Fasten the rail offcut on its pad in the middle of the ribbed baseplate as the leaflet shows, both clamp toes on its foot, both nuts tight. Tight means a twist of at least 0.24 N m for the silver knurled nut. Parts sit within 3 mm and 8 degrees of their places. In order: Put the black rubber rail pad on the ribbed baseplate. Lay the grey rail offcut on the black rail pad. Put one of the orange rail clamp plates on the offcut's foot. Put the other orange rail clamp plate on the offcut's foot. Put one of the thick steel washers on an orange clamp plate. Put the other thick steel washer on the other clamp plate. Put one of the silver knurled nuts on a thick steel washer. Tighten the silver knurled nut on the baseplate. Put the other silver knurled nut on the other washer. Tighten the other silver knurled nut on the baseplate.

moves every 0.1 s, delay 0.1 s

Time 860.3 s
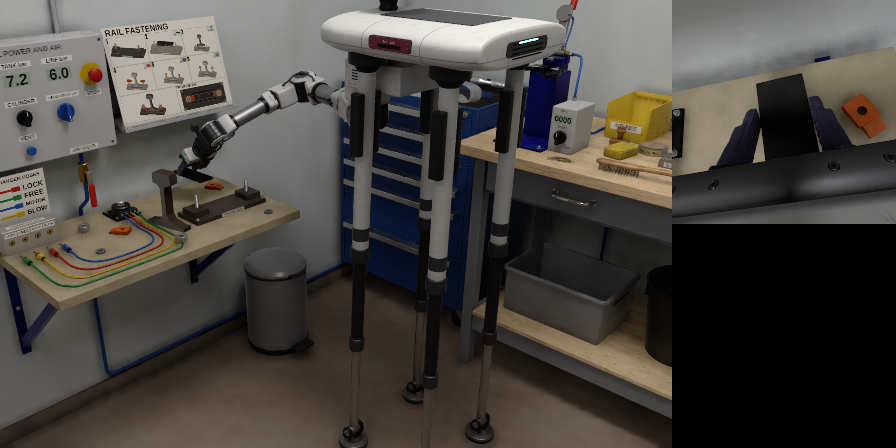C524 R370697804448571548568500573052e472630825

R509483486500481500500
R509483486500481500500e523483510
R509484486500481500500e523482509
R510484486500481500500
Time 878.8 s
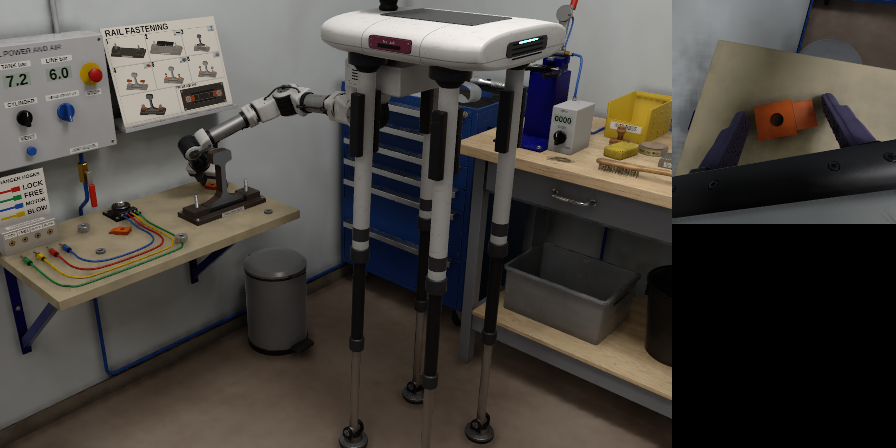C524 R390718824521579558594500467078e458639814

R500500500500500500460
R500500500500500500460
R500500500500500500490
R500500500500500500490
R500500500500500500490
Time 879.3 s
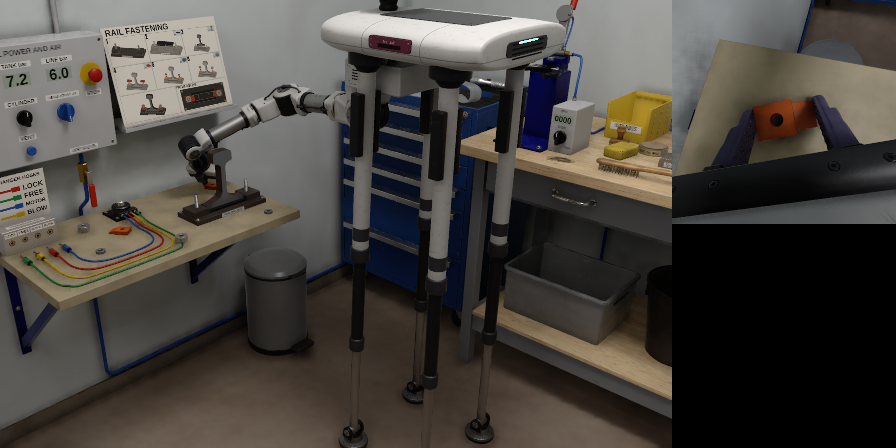C524 R390718824520578559595500467060e459639815

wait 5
R500488499
R499476498499498500500
R497464492497491501500
R494457483496485500500
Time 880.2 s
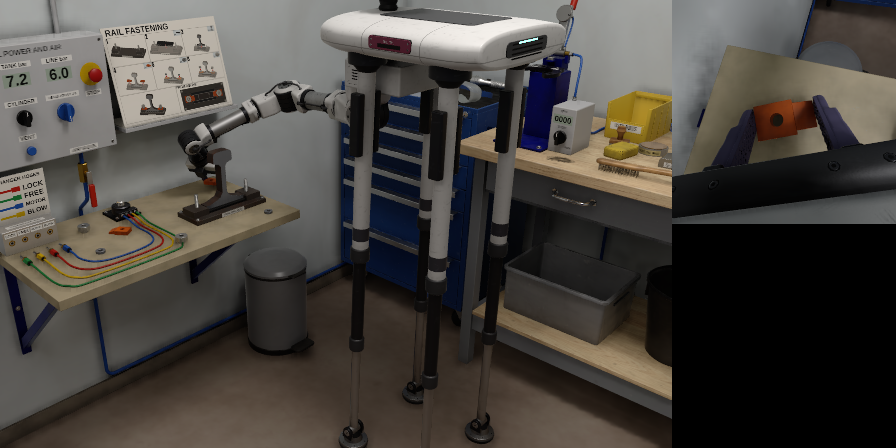C524 R390711823519579558595500470060e459636815

R491455475496481500500
R488457469497480500500
R487460465497479500500
R486462461498479500500
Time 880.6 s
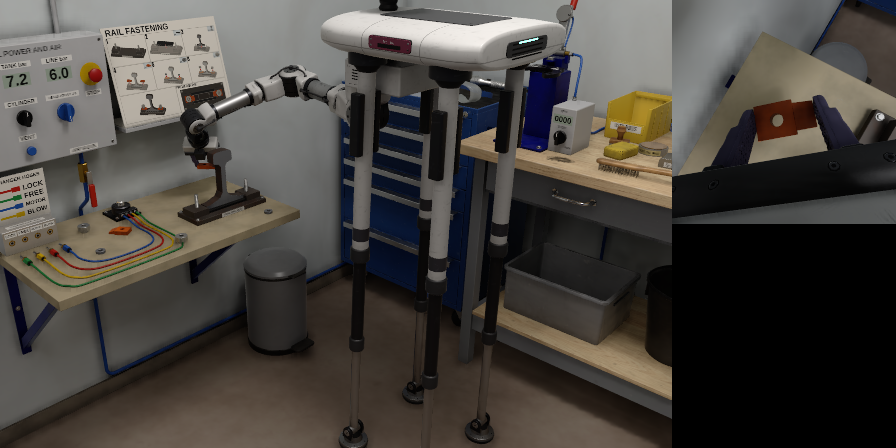C524 R386693812502582557600499498060e463624818

R486465459499480501500
R486467457499480501500
R486471455500479501500
R487475452501479501500
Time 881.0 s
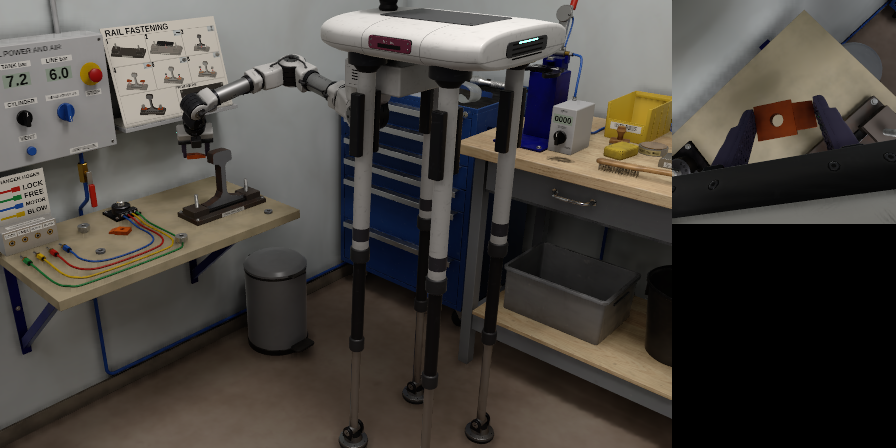C524 R380678794484583553596500528060e462615815

R490482449502479501500
R493489447502479502500
R499499447503479502500
R507510450503481502500
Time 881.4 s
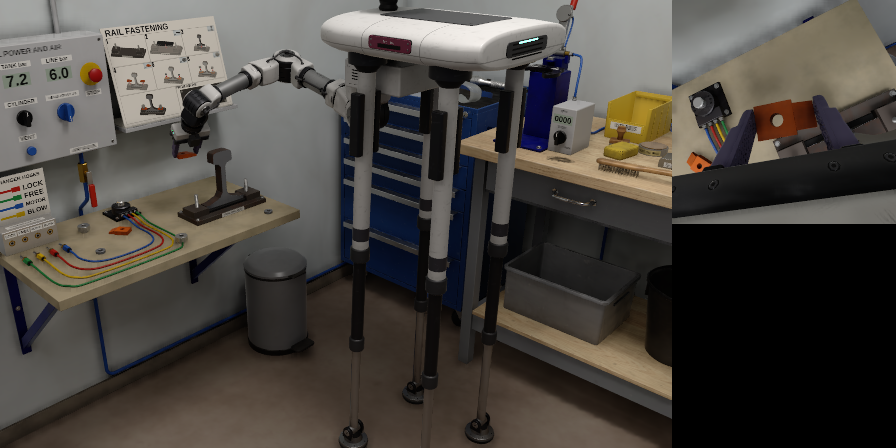C524 R376672772466581548582501557060e458610810

R516523458503486502500
R523532467501492501500
R527536479500496500500
R526535488500499500500
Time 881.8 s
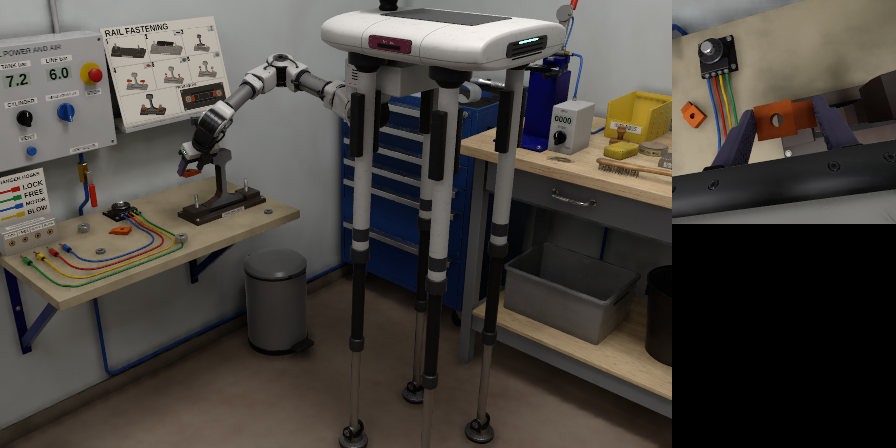C524 R383681757457579544571500570060e453613806

R519529496
R510522500
R504511501
hold
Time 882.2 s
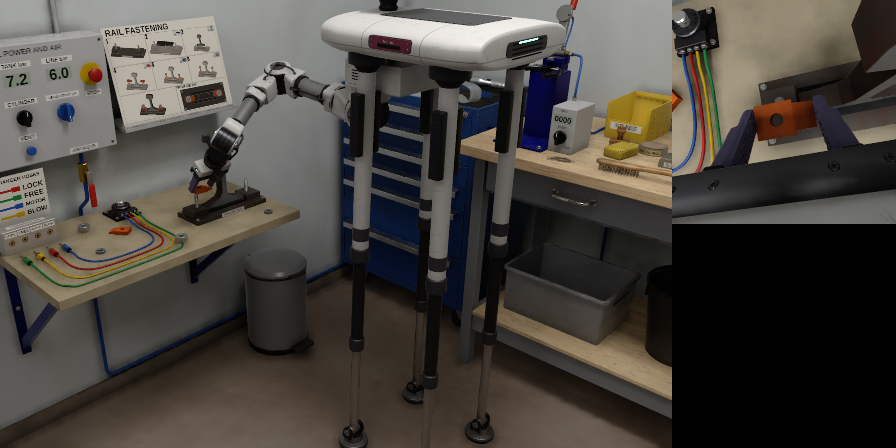C524 R391693754456579544571500571060e452619806

hold
R500500501
R499500502
R494501507
R489502512501500501500
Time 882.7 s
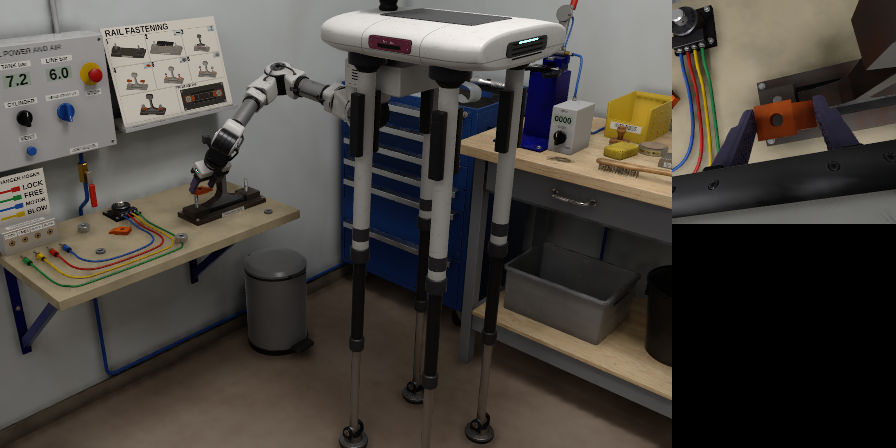C524 R391694754456579544571500571060e452619806

R489505512
R493506508
R497507504
R499508501
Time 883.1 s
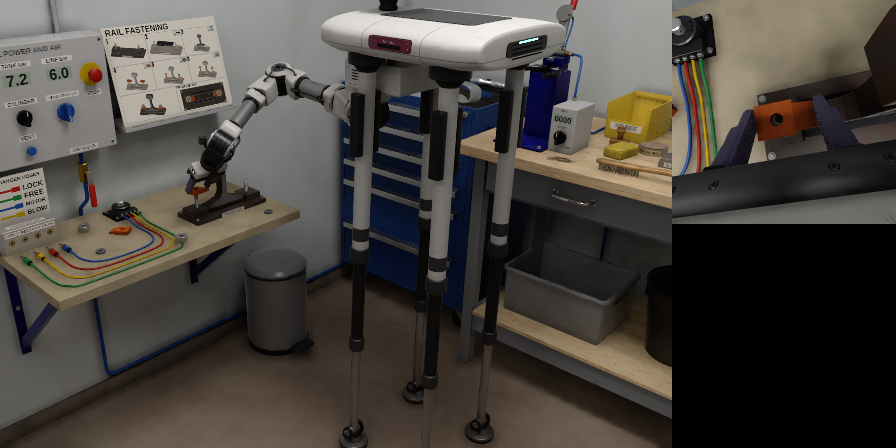C524 R387696759456578544571500571060e453620808

R500511500
R500514500
R500516499
R500516499
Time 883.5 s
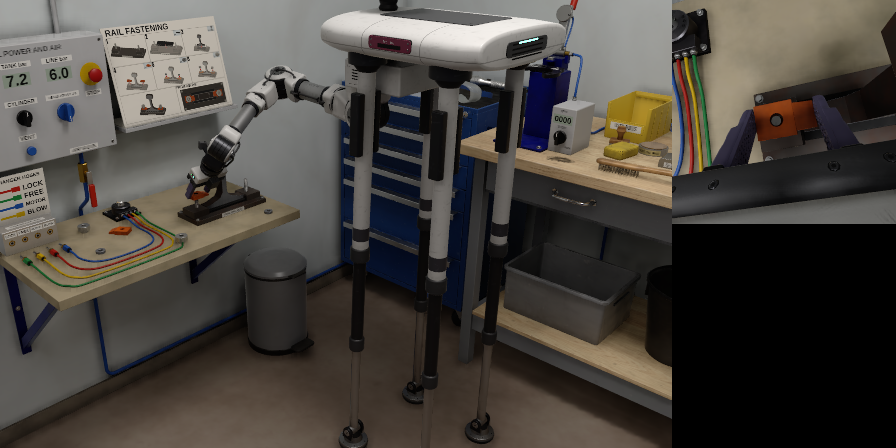C524 R386701759456578544571500571060e452623808

R500516500
R501514500
R501508500
hold
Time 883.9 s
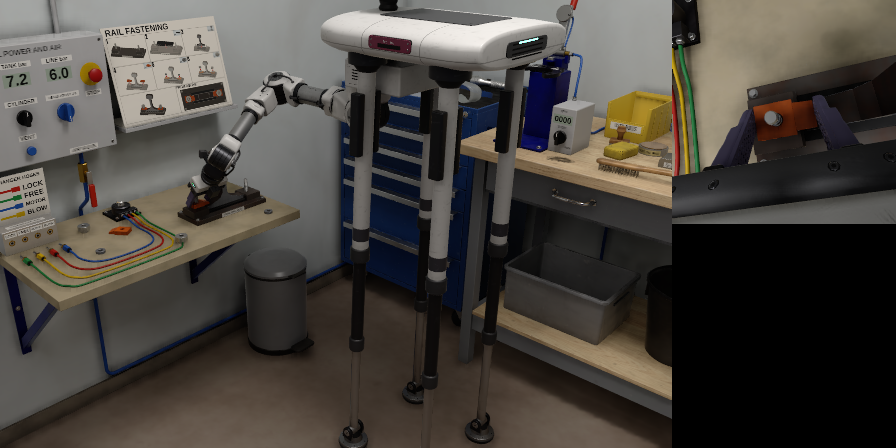C524 R386708759456578544571500571060e451628807

hold
R500500500500500500512
hold
hold
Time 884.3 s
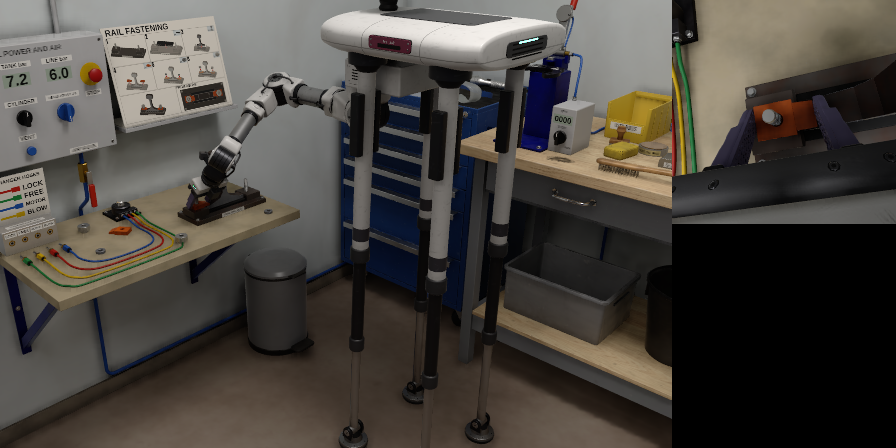C524 R386709759456578545571500571060e451628807

hold
hold
hold
R504492499e500491499
R505480495500499500494
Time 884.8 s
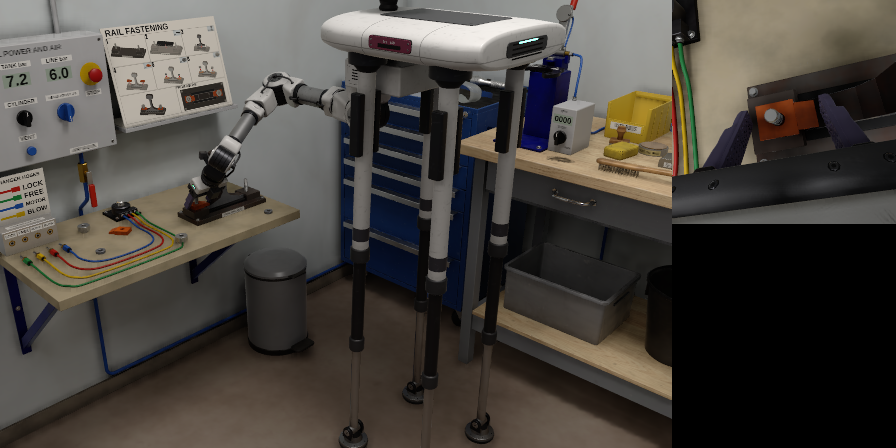C524 R386708759455578544571500571072e451628806

R501467489501496501500
R494463485502492502500
R477470481502488503500
R461482478502486503500
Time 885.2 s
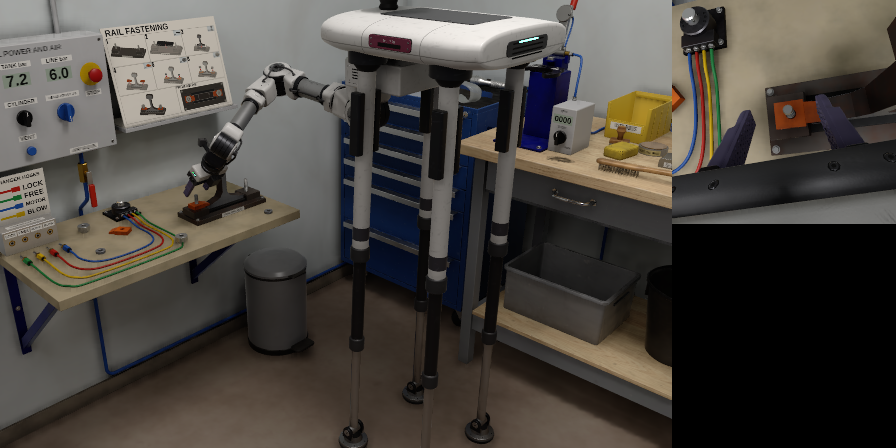C524 R385695754450576542564500577065e451620806

R452494477503485503500
R450501476503484504500
R451506474502484504500e485509480
R452510474501484504500e485512479
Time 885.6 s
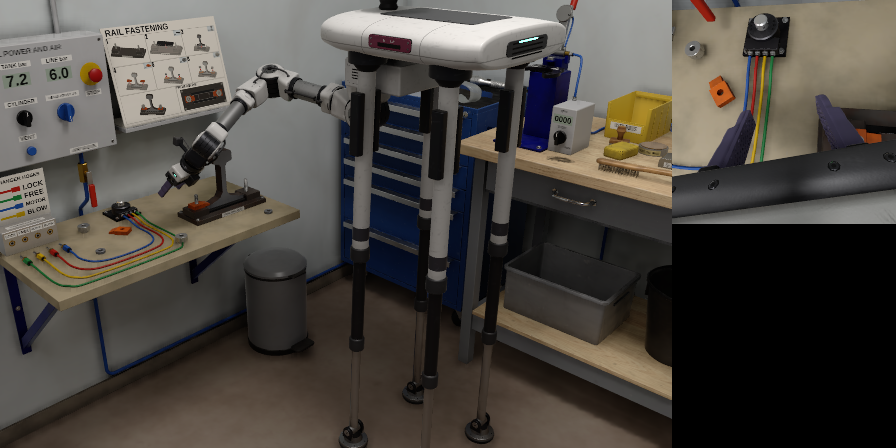C524 R365692743439572532546499589065e446620799

R454514473501484505500e486514479
R456518474501484505500
R460521476501485504500
R465523480501487504500
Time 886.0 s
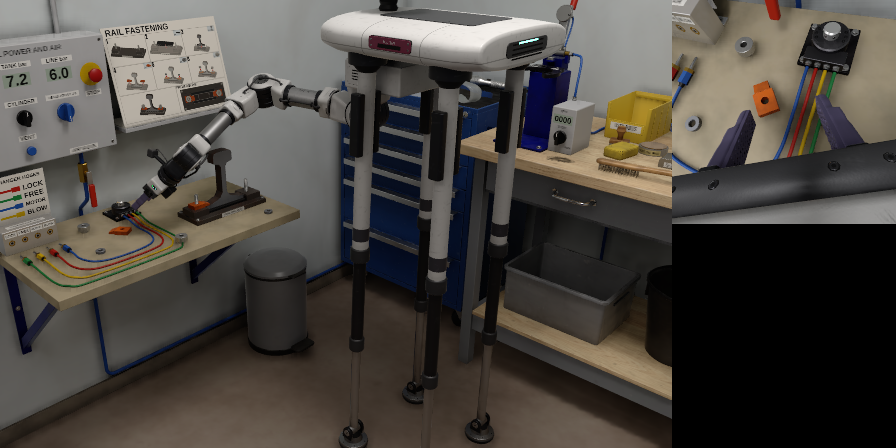C524 R346698732429568518525500597065e440625789

R475521487500490504500
R485517493500493503500
R493509497500496501500
R498504499
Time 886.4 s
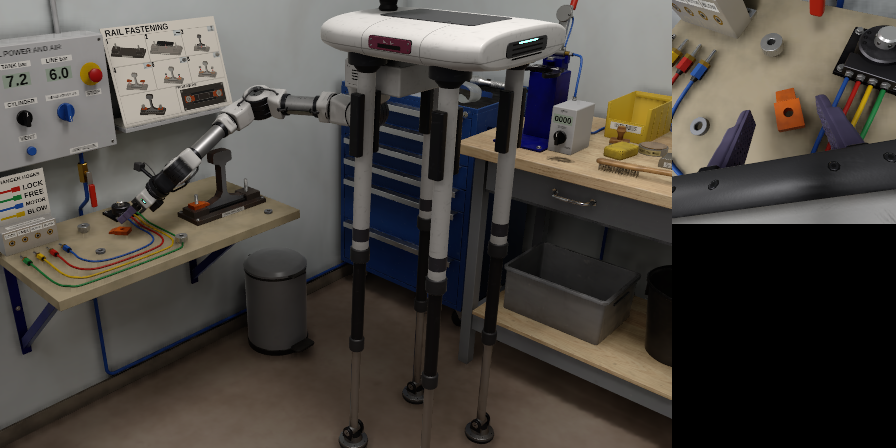C524 R337706727424564509512500599065e437633784

R500501501
hold
R500501501500500500487
R497508501
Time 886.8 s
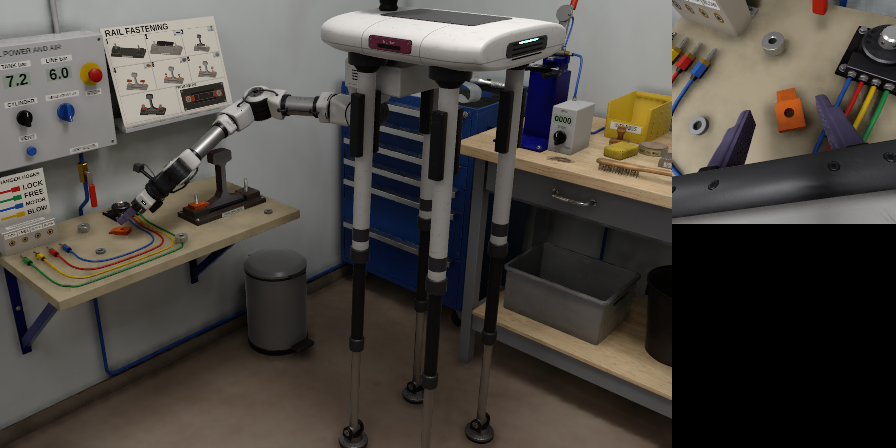C524 R337706727424564509511500599065e437634784

R494515502e498508494
R493520502e498509493
R493519502
R494517501
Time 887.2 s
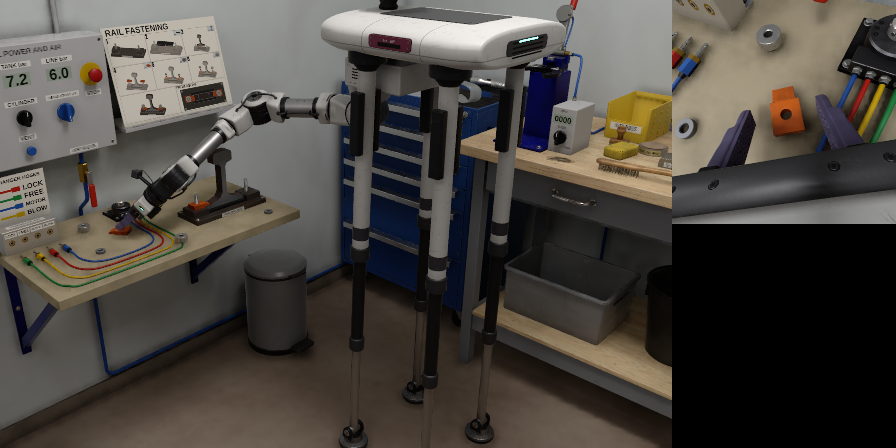C524 R334712728424565509511500599065e436637782

R494512501
R497507500
R499502500
hold
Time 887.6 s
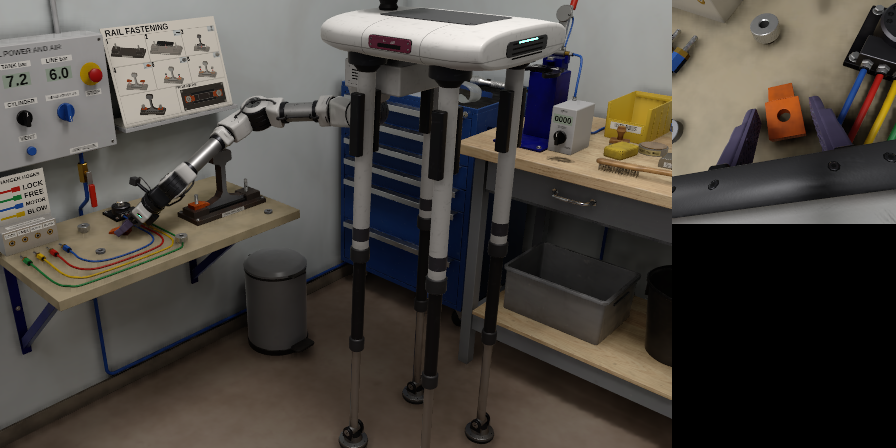C524 R332717728424564509511500599052e436641779

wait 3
R500500500500500500460
R500500500500500500460
R500500500500500500460
hold
R500500500500500500460
R500500500500500500464
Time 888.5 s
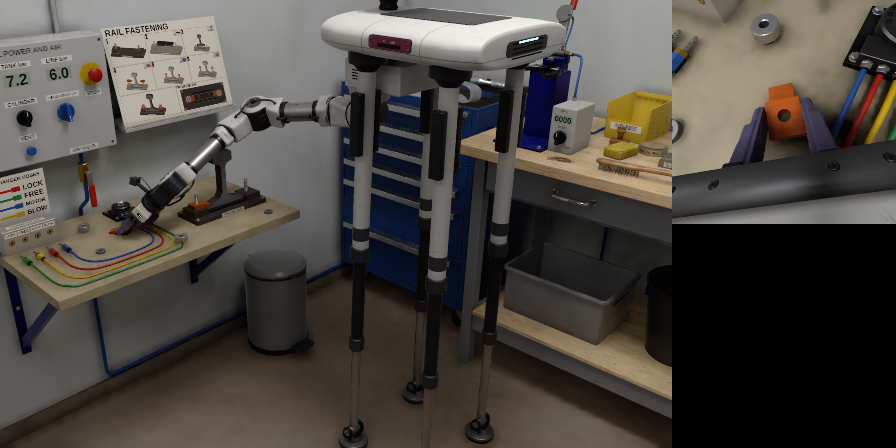C524 R332717728424564509511500599036e436641779

hold
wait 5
R500489500
R501476501500499500500
R508464507500496500500
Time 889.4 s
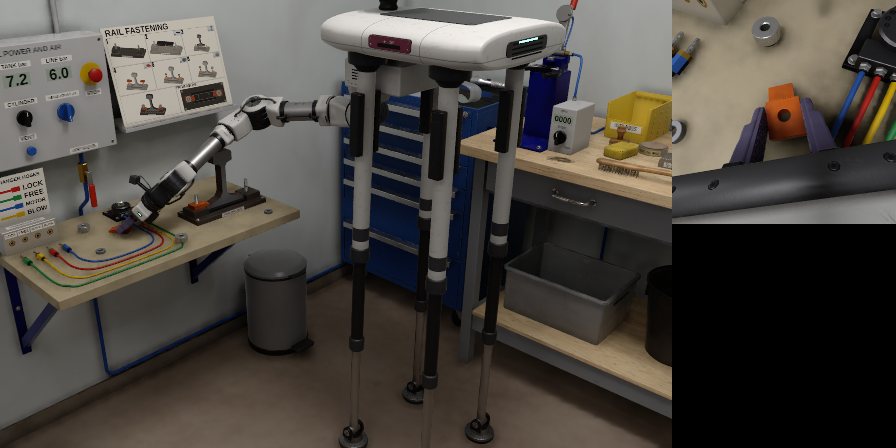C524 R332715728424565509511500599035e436640780

R517460514500494499500
R524458519500492498500e519459536
R528459522500492498500e523459536
R530462524500493498500e528461536
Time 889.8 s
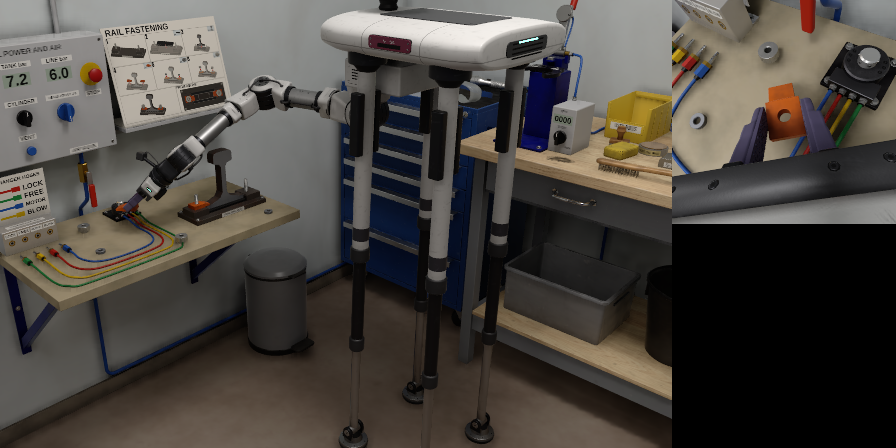C524 R340698734425566502502499600035e441627791

R531464525500493499500e532464535
R532465526500492499500e535464532
R534466527500492499500
R535467527500492499500e543480534
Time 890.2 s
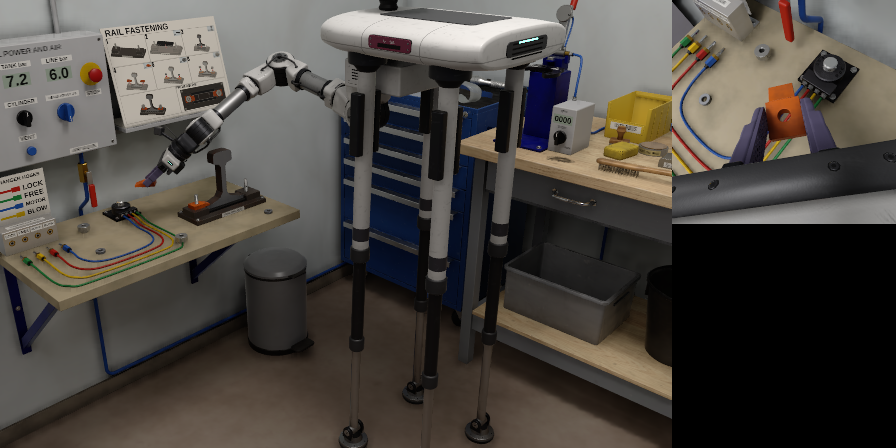C524 R353683745426567494491499600035e454612806

R535469527500492499500e547496538
R536471528499492499500e550501536
R537473529499492499500e552497531
R538474530500492500500e554498527
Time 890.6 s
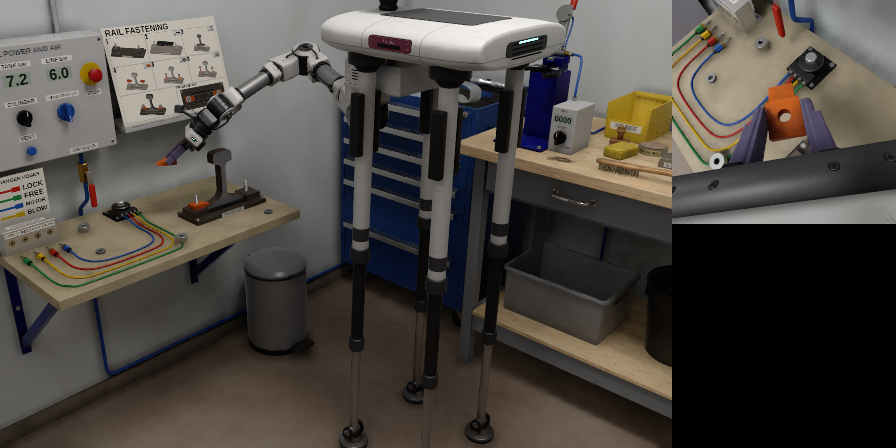C524 R367671755428568486481500598035e473606822

R538476530500492500500e556500524
R540480531500491500500
R541483531499491500500
R542487531499491500500
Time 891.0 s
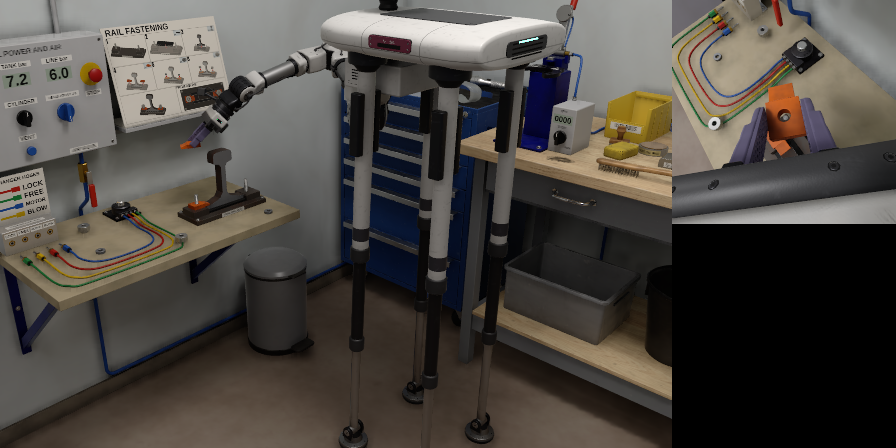C524 R385661770431568477468500595035e497605832

R542491532499491500500
R542496532499490501500
R543502532499490501500
R542511530500490501500
